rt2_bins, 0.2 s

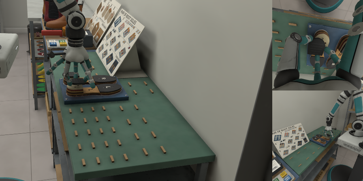R 407 26 92, 0 -1 -100, 61 79 -1, 53, tips 0 -36 147, 112 -36 130, 17 23 147, -24 31 147, -112 -37 129. Base. Camera 393 -1233 641, 19 89 -42, 98 -18 8

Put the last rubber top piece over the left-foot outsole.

0 125 138 124 128 128 128 193 128 128 128 128 128 128 128 128 128 128 128 128 128 128 128 128 128 128
